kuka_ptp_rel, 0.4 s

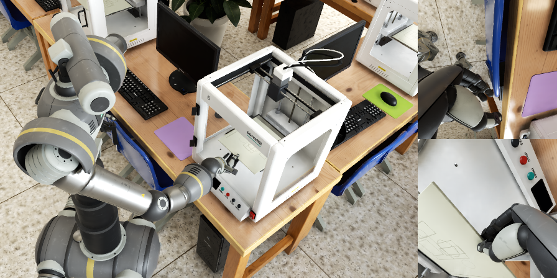R joints 46 -2 -81 57 -138 22 5, 551 233 202, 51 86 -1, 0 -1 -100, 0, tips 13 34 104, 18 44 106, 4 45 105, -11 44 102, -23 41 91. L joints -4 67 -122 90 -79 -83 -23, 3 414 118, 99 -9 -13, 13 -1 99, 26, tips 13 -20 104, 18 -59 105, 3 -59 105, -10 -59 102, -23 -61 92. Torso joints 411. Camera 437 -799 1472, 0 66 -75, 99 9 8

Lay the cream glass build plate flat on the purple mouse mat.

R: PTP_REL {A1 -3.84, A2 5.63, A3 2.52, A4 10.13, A5 -6.93, A6 3.71, A7 3.82}
R: SET_middle({middle_x 0.1, middle_y -1.2, middle_z -0.1})
L: PTP_REL {A1 0.08, A2 0.14, A3 -0.03, A4 0.12, A5 -0.06, A6 0.09, A7 0.02}
L: GRIP(26.5)
